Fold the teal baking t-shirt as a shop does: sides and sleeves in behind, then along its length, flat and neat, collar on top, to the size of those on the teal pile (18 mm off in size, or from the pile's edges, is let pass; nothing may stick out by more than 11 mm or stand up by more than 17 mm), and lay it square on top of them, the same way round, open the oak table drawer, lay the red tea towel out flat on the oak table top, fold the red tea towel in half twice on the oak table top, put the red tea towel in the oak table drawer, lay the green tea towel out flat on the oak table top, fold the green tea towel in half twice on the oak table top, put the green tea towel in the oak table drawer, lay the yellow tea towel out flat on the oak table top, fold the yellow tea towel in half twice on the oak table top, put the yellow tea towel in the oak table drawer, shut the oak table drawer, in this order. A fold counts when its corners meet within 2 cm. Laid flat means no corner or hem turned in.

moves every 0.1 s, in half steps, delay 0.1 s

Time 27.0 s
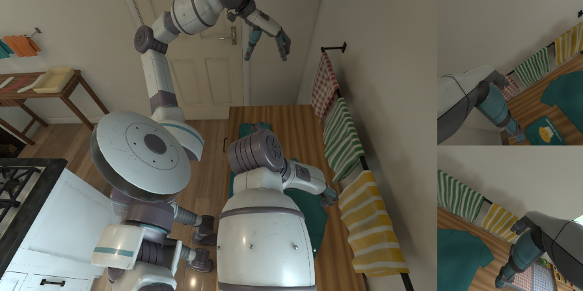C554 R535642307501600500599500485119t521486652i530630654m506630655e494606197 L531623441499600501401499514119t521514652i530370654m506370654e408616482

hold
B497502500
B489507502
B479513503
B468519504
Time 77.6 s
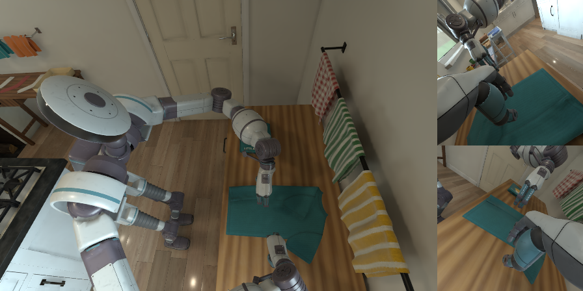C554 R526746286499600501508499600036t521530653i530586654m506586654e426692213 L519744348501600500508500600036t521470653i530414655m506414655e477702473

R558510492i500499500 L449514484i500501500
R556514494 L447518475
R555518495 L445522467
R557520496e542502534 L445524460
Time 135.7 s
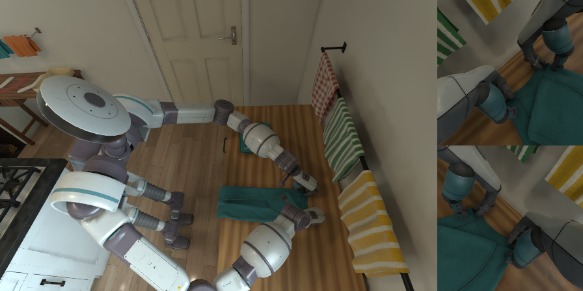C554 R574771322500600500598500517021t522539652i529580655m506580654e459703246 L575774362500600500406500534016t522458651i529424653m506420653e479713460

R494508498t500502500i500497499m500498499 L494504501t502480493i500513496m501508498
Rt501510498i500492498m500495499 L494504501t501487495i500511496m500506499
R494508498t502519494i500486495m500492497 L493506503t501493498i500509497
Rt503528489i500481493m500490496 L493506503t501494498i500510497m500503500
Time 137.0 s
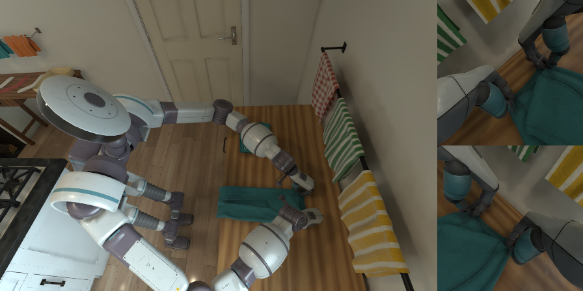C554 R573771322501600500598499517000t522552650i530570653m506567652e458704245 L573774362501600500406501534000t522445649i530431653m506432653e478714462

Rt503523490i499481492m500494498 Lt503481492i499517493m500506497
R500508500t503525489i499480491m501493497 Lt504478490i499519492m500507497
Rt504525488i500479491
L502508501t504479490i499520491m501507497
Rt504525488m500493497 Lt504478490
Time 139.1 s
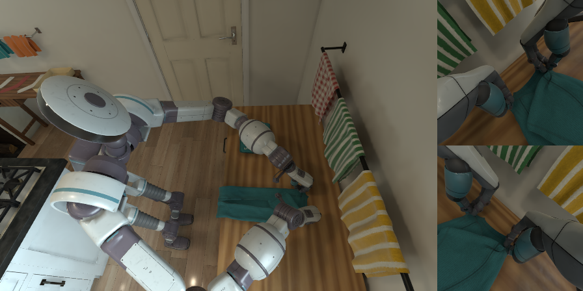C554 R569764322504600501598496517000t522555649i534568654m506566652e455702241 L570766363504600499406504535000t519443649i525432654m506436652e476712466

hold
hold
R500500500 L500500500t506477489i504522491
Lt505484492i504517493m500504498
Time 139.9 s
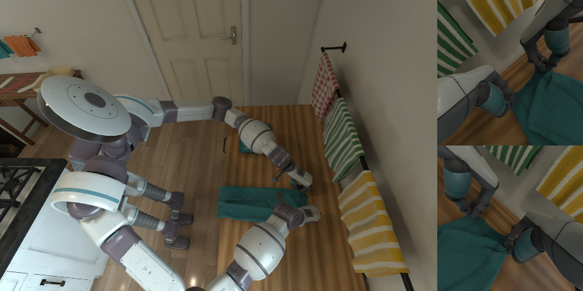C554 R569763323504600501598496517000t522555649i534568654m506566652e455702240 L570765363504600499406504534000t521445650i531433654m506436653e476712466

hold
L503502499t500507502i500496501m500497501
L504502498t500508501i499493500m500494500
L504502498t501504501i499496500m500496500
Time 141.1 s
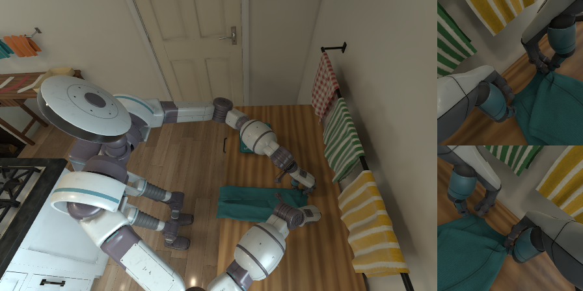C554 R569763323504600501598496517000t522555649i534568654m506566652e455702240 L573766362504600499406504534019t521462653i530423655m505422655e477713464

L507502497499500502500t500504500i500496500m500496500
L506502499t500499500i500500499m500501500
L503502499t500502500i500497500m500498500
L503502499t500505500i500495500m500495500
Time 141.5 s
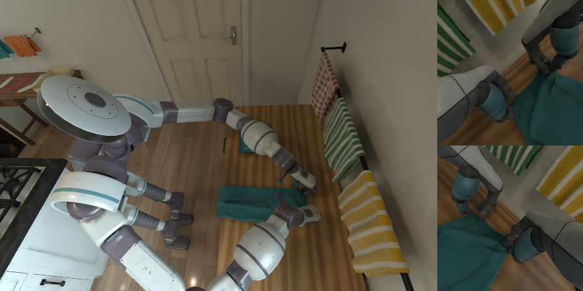C554 R569763323504600501598496517000t522555649i534568654m506566652e455702240 L574767361503600498406504534023t521464654i530421654m505420655e478713463

Lt500509500i500491501m500491500
Lt500509500i500491500m500491500
hold
hold
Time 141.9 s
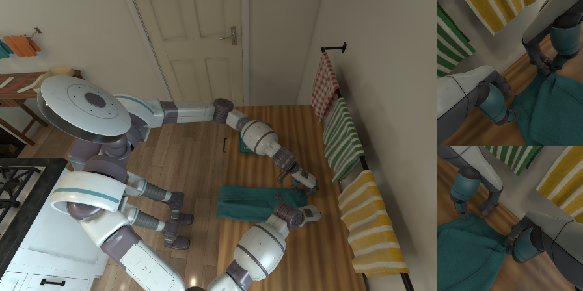C554 R569763323504600501598496517000t522555649i534568654m506566652e455702240 L574767361503600498406504534041t521473654i530411655m505411655e478713463

L498506499
L497510498
L495514497
L497514498
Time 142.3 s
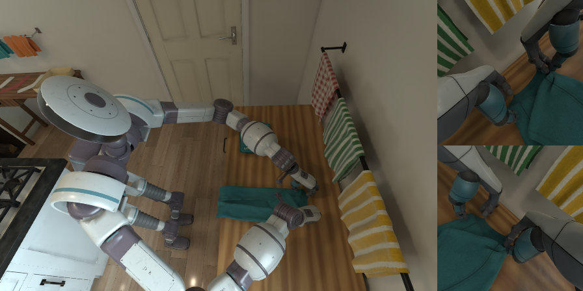C554 R569763323504600501598496517000t522555649i534568654m506566652e455702240 L574769361503600498406504534044t521474654i530410654m505410655e478714462

L497514498
L497512498
L497512498
L497512498
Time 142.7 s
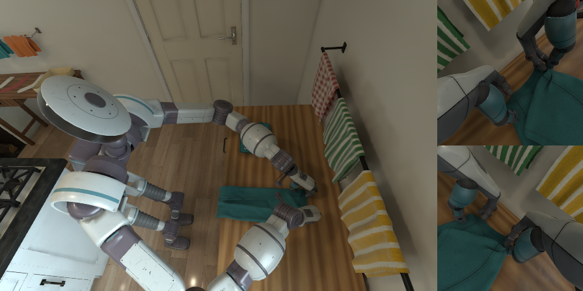C554 R569763323504600501598496517000t522555649i534568654m506566652e455702240 L573772360503600498406504534044t521474654i530410654m505410655e477715462

L498508499
L498504499
hold
Lt501501499
hold
L500504500
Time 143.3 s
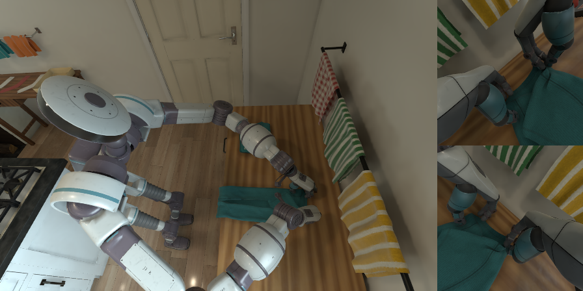C554 R569763323504600501598496517000t522555649i534568654m506566652e455702240 L572773360503600498406504534044t521474653i530410654m505410655e477716462

hold
L500504500
L500506500t501500501
hold
L500506500
hold
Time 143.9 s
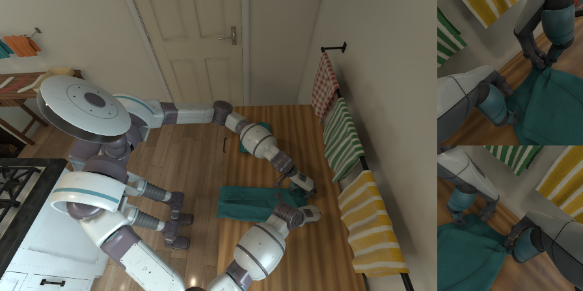C554 R569763323504600501598496517000t522555649i534568654m506566652e455702241 L572773360503600498406503535044t521474653i530410654m505410655e477716462

hold
L501508498
Lt501501500
L500508500
hold
Rt504524489 Lt501499500i500501500m500502500
L499508502t501497500i500502500
L497508501t501488498i500507499m500504499
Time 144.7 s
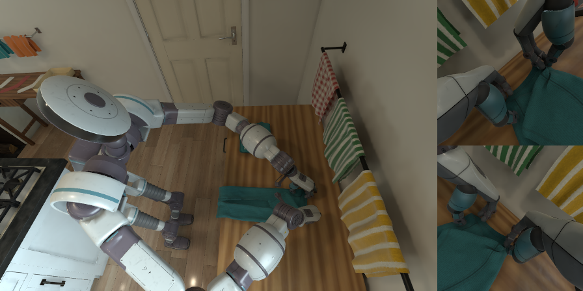C554 R569763323504600501598496517000t522555650i534568654m506566652e455702241 L572773360503600498406503535044t521474653i530410654m505410655e477716462

Rt504524488i495479491 L496508502t502476495i500515497m501508498
Rm500491496 L496506502t504467490i500521494m501511496
L496506502t503474492i499517495m501511497
Rt506526488i502479490 L496504502t501488497i499509498m500507499
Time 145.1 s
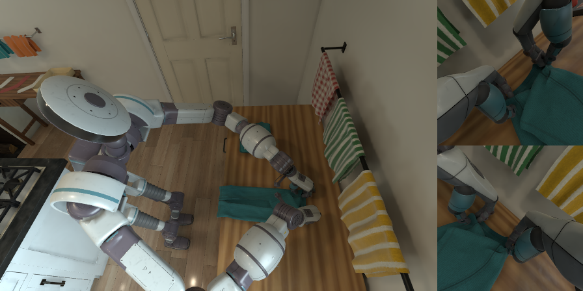C554 R569763323504600501598496517000t519555650i527568654m506566653e455702240 L572774360503600498406503534011t523453649i530424652m506418652e476716462

L496502502t500498500i500504500
L496504502t500502501i500502500m500501501
Ri504479490m501490496 L496506502t499504502i500501501m500501501
L496506502502500501500t499505503i500500501m500500501
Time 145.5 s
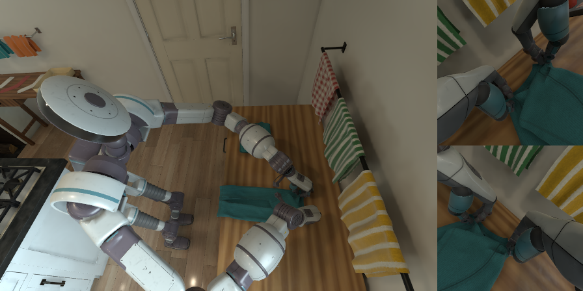C554 R569763323504600501598496517000t519555650i525567653m505566653e455702240 L571774360503600498406504534002t523448648i530427652m506425652e476717463

Rt507527487 L496506502t499507503i500499501m500499501
Ri503479491 L496508502t499510503i500497501m500498501
L495508504t499511504i500496502m500498502
L493508503t499509503
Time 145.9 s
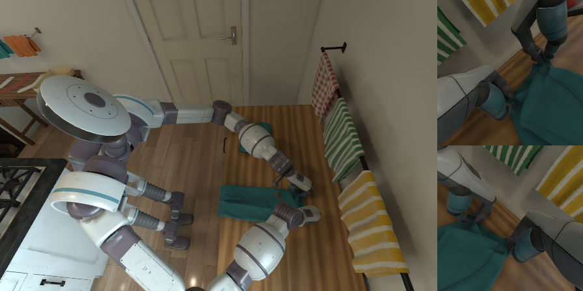C554 R569763322504600501598496517000t520556650i529566653m505565653e455702240 L570774361503600499406504535006t522451650i529426653m506424653e476717463

Ri493485493m501491496 L493510503t499505502i500498501
Rt504519490i493491495 Lt500495499i500506498m500504498
Ri494489494 L497510501t502484495i500513496m500508497
Ri498485492m502491495 L497508501t503474489i500520492m500511495
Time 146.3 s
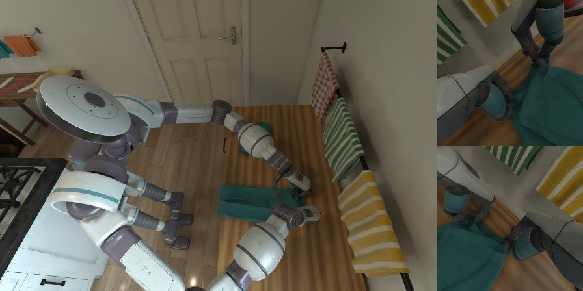C554 R569763323504600501598496517000t518564647i531560652m505564653e455702241 L569774361503600499406504534010t522453651i529424654m506423654e475717464

L500506500t503477490
L500502500t503478490i500516493m500507497
Li499516494
Rt509519491 Lt503478490
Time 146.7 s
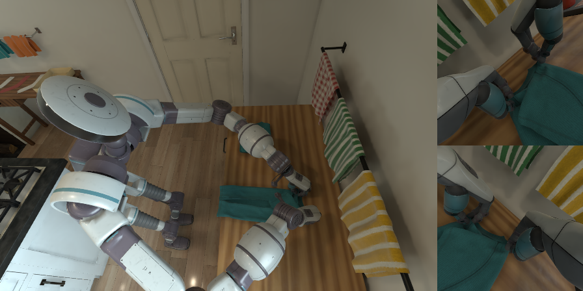C554 R569763323504600501598496517000t516563647i528559651m505566654e455702241 L569774361503600499406503535000t522447650i530429653m506431651e475717464

L501502498t503477490i499517493m500506498
Rt509519490i501486493
Rt508518490m501489495 Lt503477490i500518493
Rt506512494i502491497m500492497 L500498500t503475489i499519493m501507498
Rt503504497i500497499m500495498 L500494500i498520492
Rt502497500i500502502m501498500 L498488499t503474488i498520492m501508497
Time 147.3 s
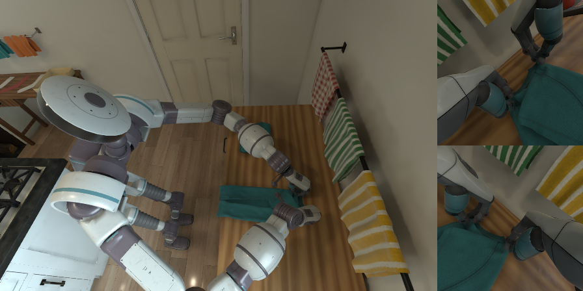C554 R569763323504600501598496517000t519564647i533558652m504565654e455702240 L569773362503600499406503534000t522447650i531429653m506431652e475717465

Rt500491502i499506503m501501501 L497480501499500497500i499521491
Rt500488504i500508504m500502502 L496476502
Rt500489503i501508503 L496476502t504473487
Rt500489503i502508503 L496478502
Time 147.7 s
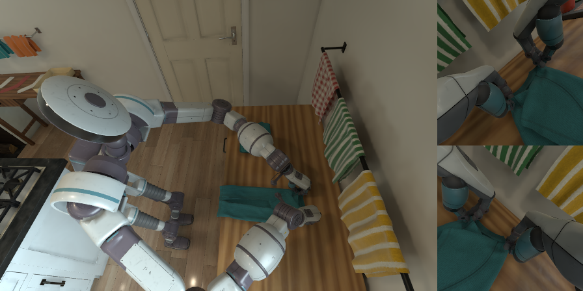C554 R569763323504600501598496517000t518560647i532559653m504565654e455702240 L568770362504600499406504534000t522446650i529429654m506432653e475716466

Rt499489502m499503501 L496482502500500500500
L497486501
Rt500496502m500501500 L497488501498500499500
Rt503513496i499491496m501495497
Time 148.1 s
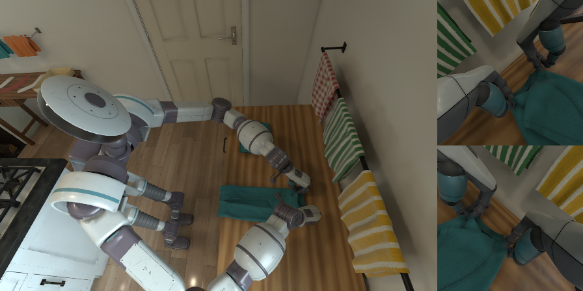C554 R569763323504600501598496517000t517550649i534567656m503568656e455702240 L568765362505600498406505534000t522446650i529429654m506432653e475714467

Rt505526490i497482491m502490494
Rt506530487i496480489m502489494 L500500500
Rt504520491i497488494m501492496
Rt504511495i500494497m501494497
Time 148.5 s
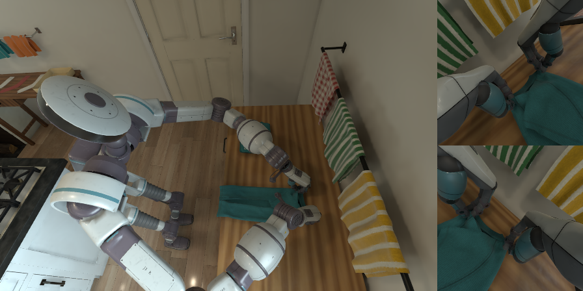C554 R569763323504600501598496517000t518561647i532559652m504565654e455702240 L567765362505600498406505534000t522446650i529429654m506432653e475714467

Rt505508496i504496498m501494497
R500502500t501497501i500504502m501499500
R502502501t500483504i501512504m500505501
R504502500t499482505i502516505m500508502
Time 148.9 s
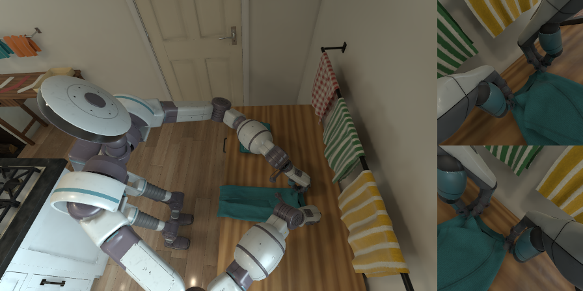C554 R569763323504600501598496517000t518561647i534559652m503566654e455702241 L567765362505600498406505534000t522446650i529429654m506432653e475714467

R504502500t500481504i500514504
R503502499t500491502i500508502m501504501
R503502499t501494501i498504500m502503500
R503502499t502497501i498502499
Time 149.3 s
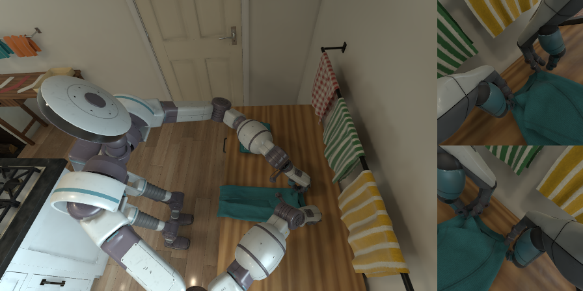C554 R570764322504600501598496517012t518542651i534575657m504574656e456702241 L567765362505600498406505534000t522446650i529429654m506432653e475714467

R504502500t502497501i497503499m501504499
Ri498502499m500502499
R503502499t501497500i499503499m500503499
R503502499499500502500t501498501
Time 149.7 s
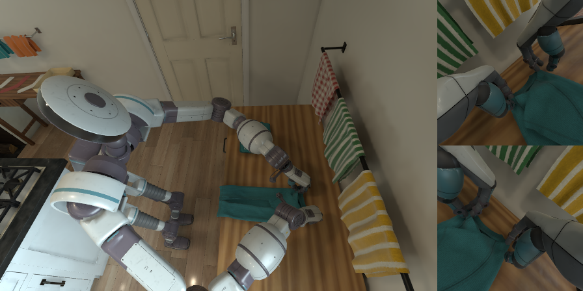C554 R571764323504600501598496517018t520539652i531577656m505577655e456703242 L567765362505600498406505534000t522446650i529429654m506432653e475714467

R503504502t501497501i499503500m500504500
R503502502
R502502501t501497500i499504500m501504500
R503500499m501502500
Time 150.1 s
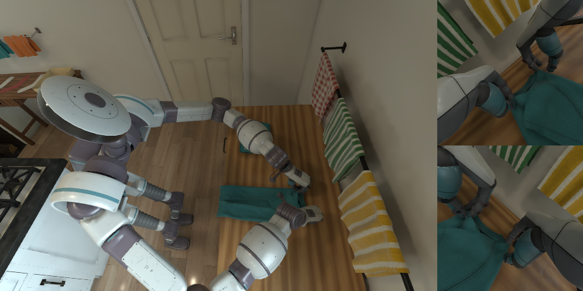C554 R572765323503600500599497517025t521536653i530581655m505581655e457703242 L567765362505600498406505534000t522446650i529429654m506432653e475714467

R503502499t500498500m501502500
Rt500495500i500504500m500504500
Rt500492500i500507500m500508500
hold
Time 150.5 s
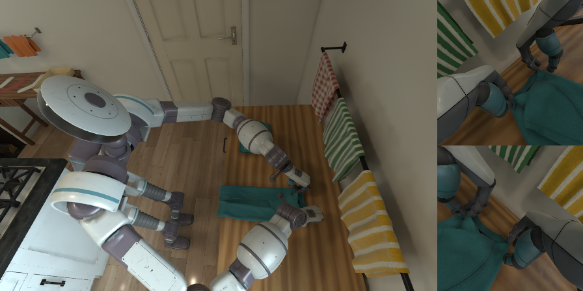C554 R572765323503600500599497517031t521533653i530584655m506584655e457703243 L567765362505600498406505534000t522446650i529429654m506432653e475714467

R500500500m500504500
hold
hold
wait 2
R502502504500498500500
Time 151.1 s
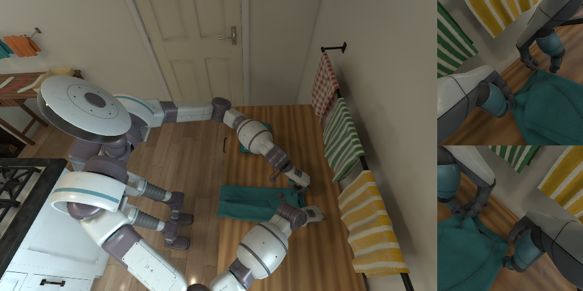C554 R572765323504600500599496517044t521526653i530590655m506590655e457703243 L567765362505600498406505534000t522446650i529429654m506432653e475714467

R506504509500496500500
R507508512500496500500
R506510509500496500500
R503512507
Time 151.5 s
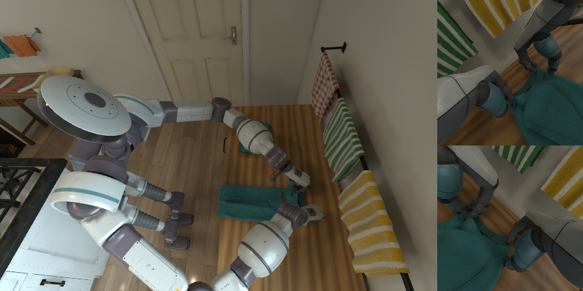C554 R573767325503600500598497520044t521526653i530590655m506590655e458703245 L567765362505600498406505534000t522446650i529429654m506432653e475714467

R501514506500498500500
R501516503
R500514500
R500510500
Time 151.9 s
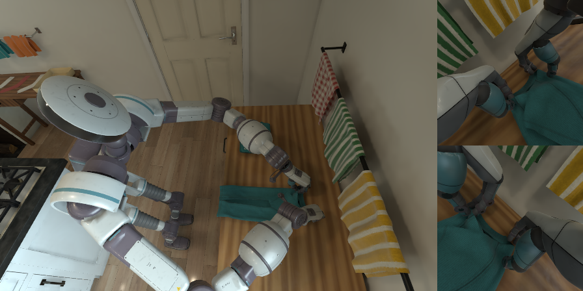C554 R573770325503600500598497521044t521526653i530590655m506590655e458705245 L567765362505600498406505534000t522446650i529429654m506432653e475714467

R499508502
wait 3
R500506500
Rt501499501
R498506499
hold
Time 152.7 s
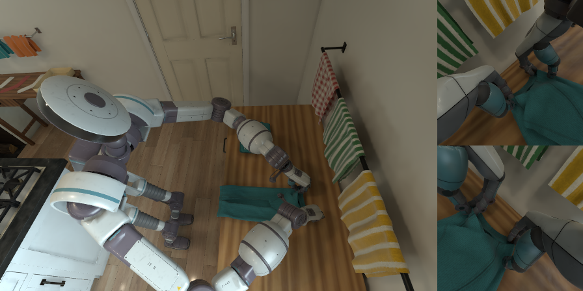C554 R573770325503600500598497521043t521526653i530590655m506590655e458705246 L567765362505600498406505534000t522446650i529429654m506432653e475714467

R500508500
Lm500508496
hold
Rt502498500
Li500522491
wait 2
Ri500498500m500499500
R498508499t501502500i500497500
R497508498t501507499i500494499m500497499 Lm501508497
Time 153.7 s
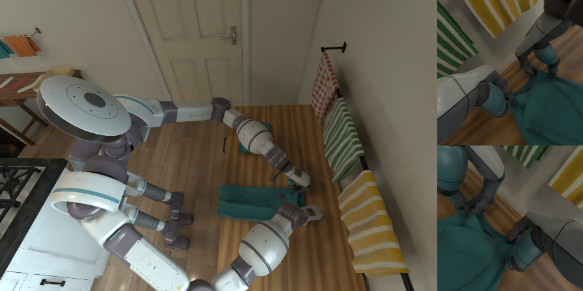C554 R573770325503600500598497521043t521526653i530589655m506590655e458705246 L567765362505600498406505534000t522447651i530429654m505433652e475714467

R494508498t501513498i500491498m500495499
R494506498t502519496i500488497m500493498
R496506500t501516497i500490498m500494499 Lt504472487i499522491
R497506498t501512497i500493498m500495499
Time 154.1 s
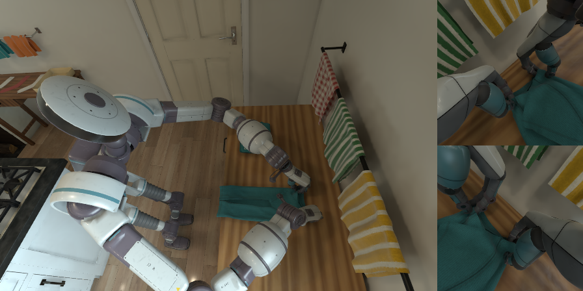C554 R572771325503600500598497521020t522540651i530578653m506584653e457705245 L567765362505600498406505534000t522447651i530429654m506433653e475715467

R496504500t500507498i500495499m500496499 Lm501508496
R494506498t500503500m500497500 Li500523490
Rt500502500m500497500 Lt504471486m501509496
R497506498t500501501 Li502523490
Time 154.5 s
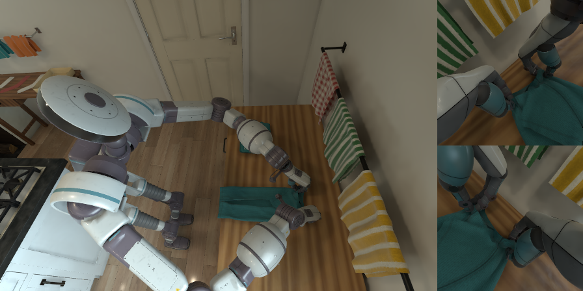C554 R571771325503600500598497521007t523548649i530573652m506579653e457706244 L567765362505600498406505534000t520447651i525429654m506433653e475714467

R494506498t500503500i499496500m500497500
R494508498t500501500
R494508498t500504499i500494499m500496500
R493508496
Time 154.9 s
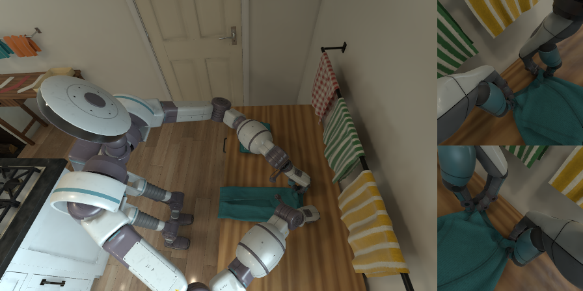C554 R570771325504600500598496521004t523550649i529573653m506577653e456706244 L567765362505600498406505534000t522447651i531430654m506433653e475714467

R493510496t500505499i500493498m500496499
R494510498t500505499
R494508498t500506499i500492498m500497499
Rm500497499
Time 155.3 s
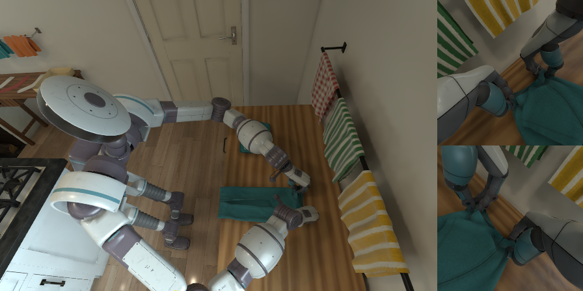C554 R569771325504600501598496521001t523551649i530572653m506574653e455706243 L567765362505600498406505534000t522447651i531430654m506433653e475714467

Rt500506498
R498510499t500507498i499490497m500497499
hold
Rm500497500
R498508499m500497500
Rt501508498i500490497
Rt501508497i500489497m500497499
hold
Rt500509497
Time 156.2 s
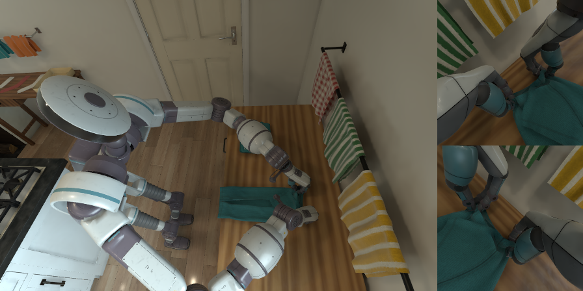C554 R569771325504600501598496520000t523551650i529571654m506570653e455706243 L567765362505600498406505534000t522447651i531430654m506433653e475714467

hold
Ri499489496
Rm500497499
R500502500500500500500t501510497
Ri500488496
R498502496
R493496496
R493488496500502500500m501497499
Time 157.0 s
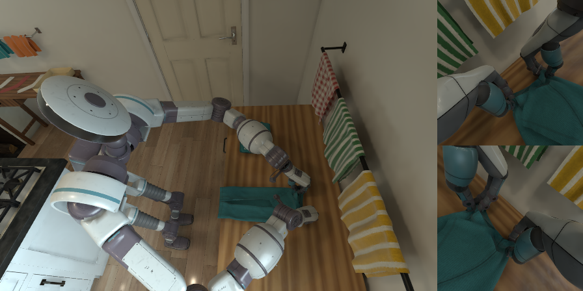C554 R569771324504600501598496520000t523551651i530571654m505569653e454706242 L567765362505600498406505534000t522447651i531430654m506433653e475714467

R493482496t501511496i500488496
R495478497500502500500
R495478497500504500500
R495482497i499488496
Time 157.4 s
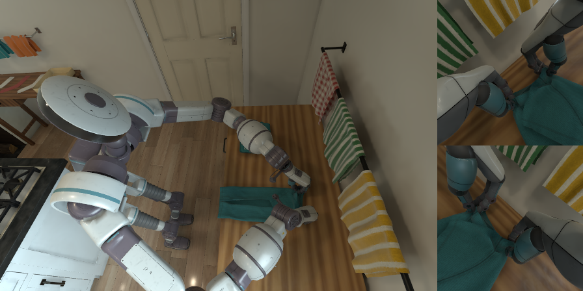C554 R567767324504600501598496519000t523551651i530571654m506569653e454705241 L567765362505600498406505534000t522447651i531430654m506433653e475714467

R495486497
R497490498500500500500m500497499
R498494499
hold
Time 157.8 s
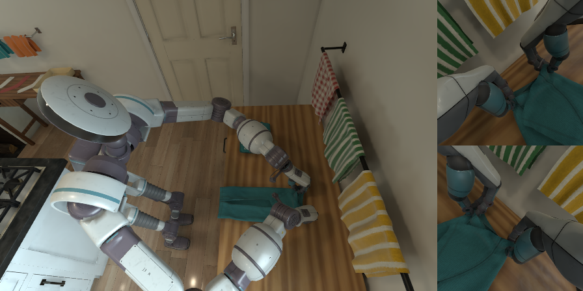C554 R567764323504600501598495518000t523551651i530570654m506569653e453704239 L567765362505600498406505534000t522447651i531430654m506433653e475714467

Ri499488495
hold
hold
Rt501512496
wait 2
L501506498
Ri500487496 L503510499t503475489i498519492m500507497
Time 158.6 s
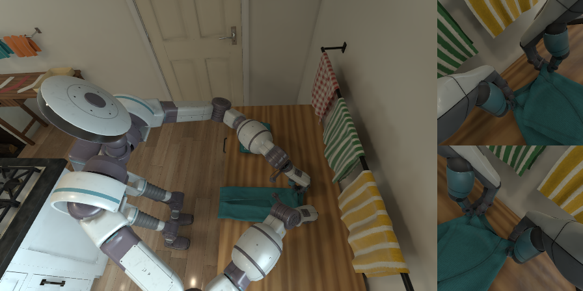C554 R567764323504600501598496518000t522551651i529571654m506568653e453704239 L567765362505600498406505534000t522447651i531430654m506433653e475714467

L504512500t502478491i498517493m500506497
L504512500t502481492i499516494m500505497
Rt501513495m500497499 L503510499t502482493i500516494m501505498
Ri500487495 L503508499t502483493i500515494
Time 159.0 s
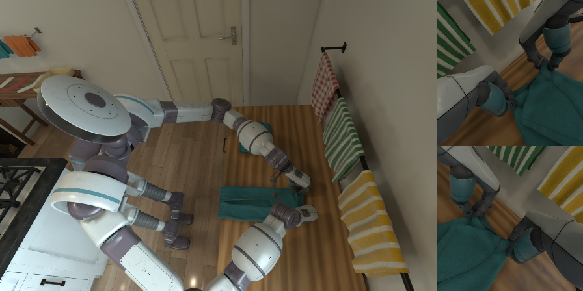C554 R567764323504600501598496518000t522551652i530570655m506568653e453704239 L568768362505600498406505534000t522447651i530430654m505433653e475715467

L506504499t501489496i499511496m501503499
L506504499t500499500i500505499m500499500
L506504499t499510501i500497500m500494501
L504504500t499508502i500499500m499497501
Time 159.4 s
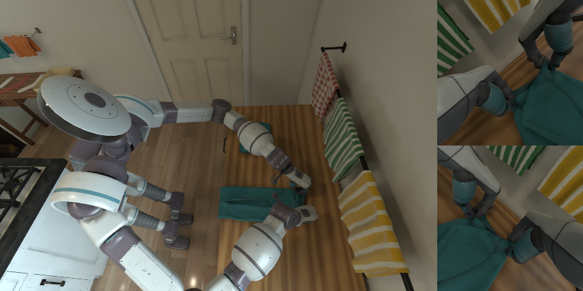C554 R567764323504600501598496518000t523551651i530570655m506568653e453704239 L569768362505600498406505534000t522448652i530430655m506432654e475716466

L503502499t500511501i500496500m500494501
L504502498t500504500i500499500m500498500
L504500498t500505500i500496500m500496500
L506498499t500501500i500499500m500499500
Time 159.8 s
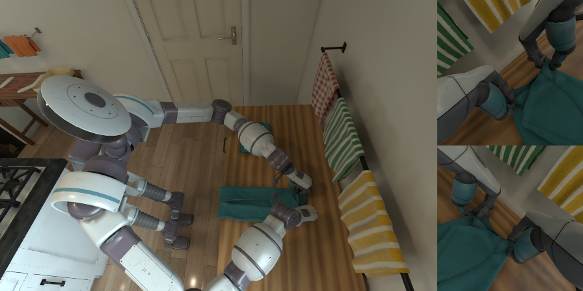C554 R566764323504600501598496518000t523551651i530570655m506568653e453704239 L570769361505600498406505534012t521458653i530427654m506426655e475716465

L506496499t500503500i500496500m500496500
L504498498t500501500i500498500m500499500
L504496498t500504500i500495500m500496500
L506496499t500507500i500493500m500493500
